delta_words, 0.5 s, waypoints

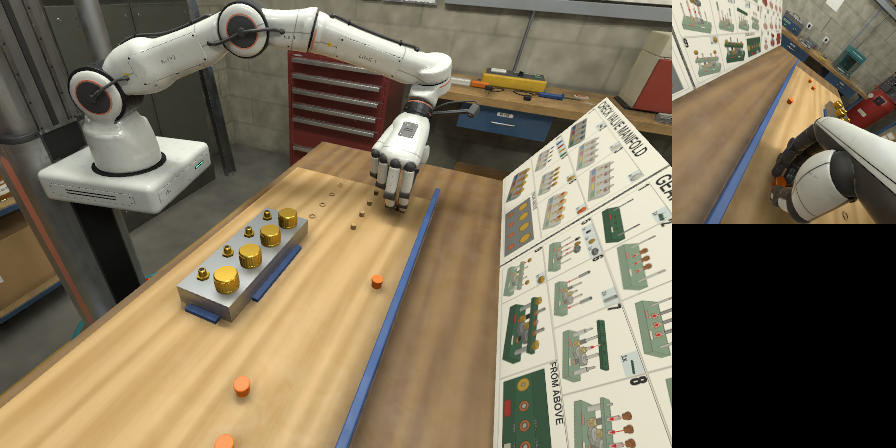R 179 418 699, 0 100 -1, -48 -1 -88, 11, tips 22 52 176, 34 83 177, 9 84 178, -14 57 91, -30 56 82. Base. Camera 454, 3 58 82, 100 -6 0

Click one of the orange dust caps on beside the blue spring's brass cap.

R left 11 up 33 near 4 tipaway 0 close 11t502520494i498491497m500490496r500501492l500502493
